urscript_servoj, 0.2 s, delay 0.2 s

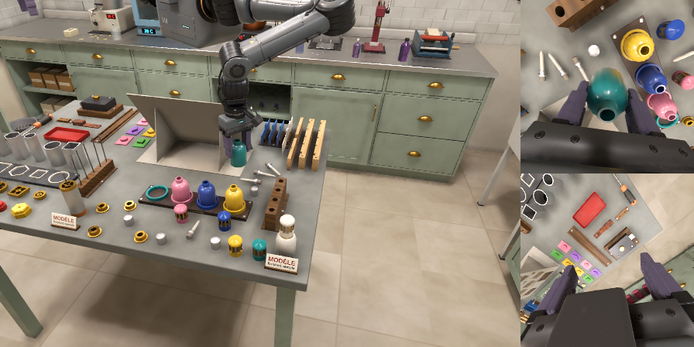R joints -12 137 12 101 -73 44 118, 425 -459 492, 0 0 -100, 0 -100 0, 94. L joints 72 107 -100 141 -69 -17 23, 188 427 179, 0 0 -100, 99 -14 0, 54. Torso joints 751. Base. Camera 768 1131 751, -56 -58 -59, -72 69 0
servoj([-0.2125, 2.3967, 0.2078, 1.7685, -1.2786, 0.7631, 2.0679]) # right
rq_move(0) # right
servoj([1.2649, 1.8677, -1.7370, 2.4631, -1.2036, -0.2971, 0.3928]) # left
rq_move(110) # left
set_torso([0.751])
set_base([0.000, 0.000, 0.0000])

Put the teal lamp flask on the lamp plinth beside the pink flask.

servoj([-0.2146, 2.3893, 0.2081, 1.7752, -1.2726, 0.7532, 2.0754]) # right
servoj([1.3488, 1.4405, -1.7199, 2.3785, -1.3254, -0.2868, 0.4241]) # left
rq_move(123) # left
set_torso([0.756])
set_base([0.000, 0.000, 0.0001])
